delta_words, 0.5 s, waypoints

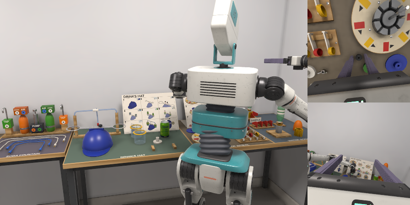R 688 141 1421, -49 7 87, 87 8 49, 128. L 449 671 1734, -1 100 0, -97 -1 -23, 42. Base. Camera 693, 0 26 97, 100 1 0

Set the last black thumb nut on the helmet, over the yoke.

R right 0 L down 8 tipaway 0 close 40 B500500500
